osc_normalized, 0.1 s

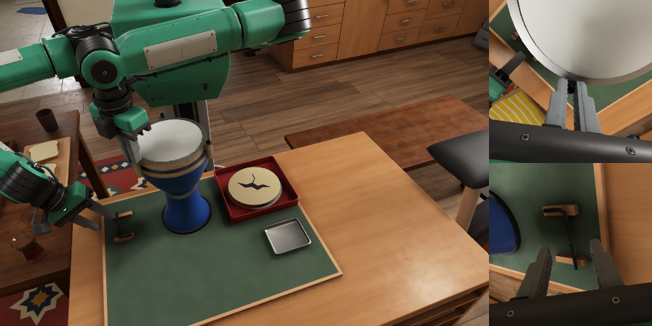R 498 -259 70, -4 51 -86, 8 -86 -51, 43. L 539 -119 296, 0 -1 -100, 71 71 0, 8. Base. Camera 1113 7 753, -72 14 -68, 23 97 -4

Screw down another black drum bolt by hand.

[0.000, 0.000, 0.000, 0.000, 0.000, 0.000, 0.22, 0.002, 0.005, 0.000, -0.002, 0.000, -0.330, 1.00, 0.000, 0.000, 0.000]
